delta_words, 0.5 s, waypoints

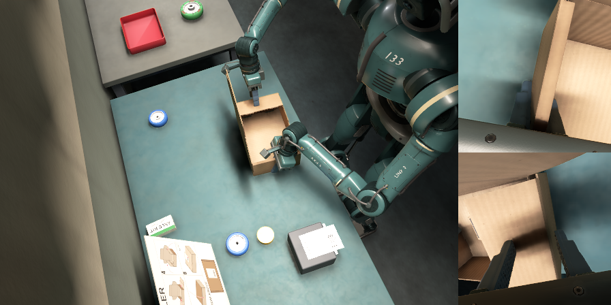R -27 1183 881, 6 95 -29, -21 30 93, 51. L 31 1270 639, -32 95 -7, -22 0 98, 10. Base. Camera 1290, -9 87 49, 100 10 0

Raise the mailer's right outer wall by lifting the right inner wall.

R left 1 down 17 tipaway 0 open 6 L left 2 down 12 near 1 tipleft 1 close 1 B500500500
